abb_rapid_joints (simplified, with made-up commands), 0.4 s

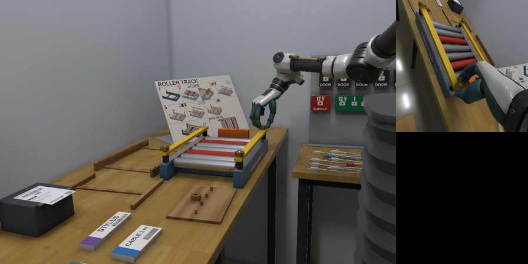R joints 26 53 59 82 -77 -67, 452 -559 107, 4 3 -100, 77 63 5, 19, tips 16 31 123, 24 65 125, 6 64 125, -10 40 63, -21 40 57. Torso joints 409. Base. Camera 209 702 380, 37 -90 -22, -93 -37 -4
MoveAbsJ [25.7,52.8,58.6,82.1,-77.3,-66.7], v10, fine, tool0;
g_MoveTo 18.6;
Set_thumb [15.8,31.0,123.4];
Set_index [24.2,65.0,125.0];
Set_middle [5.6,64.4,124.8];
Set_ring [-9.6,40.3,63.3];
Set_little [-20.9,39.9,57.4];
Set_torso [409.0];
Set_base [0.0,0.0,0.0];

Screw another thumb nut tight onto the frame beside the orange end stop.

MoveAbsJ [11.1,57.6,74.1,80.5,-60.3,-41.0], v200, fine, tool0;
g_MoveTo 2.1;
Set_thumb [18.0,62.0,109.5];
Set_index [21.0,46.2,119.1];
Set_middle [5.0,47.6,118.0];
Set_ring [-9.6,40.2,58.6];
Set_little [-20.9,39.7,54.6];
Set_base [-0.2,-0.1,0.0];
